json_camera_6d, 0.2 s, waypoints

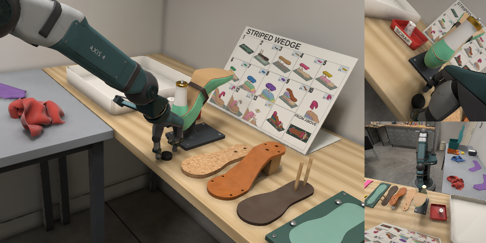R -39 76 993, -8 90 43, 68 -27 68, 28, tips 15 17 124, 15 75 125, 6 44 74. Camera 1326, 8 -90 -44
{"arm": {"position": [-0.039, 0.076, 0.993], "rotation": [-0.727, -0.350, 0.591, 0.682, -0.269, 0.680], "gripper": 0.028, "thumb": [0.015, 0.017, 0.124], "index": [0.015, 0.075, 0.125], "middle": [0.006, 0.044, 0.074]}}

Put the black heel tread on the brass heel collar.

{"arm": {"position": [-0.040, 0.081, 0.995], "rotation": [-0.721, -0.355, 0.595, 0.688, -0.266, 0.675], "gripper": 0.018, "thumb": [0.015, 0.023, 0.124], "index": [0.015, 0.068, 0.125], "middle": [0.006, 0.043, 0.073]}}
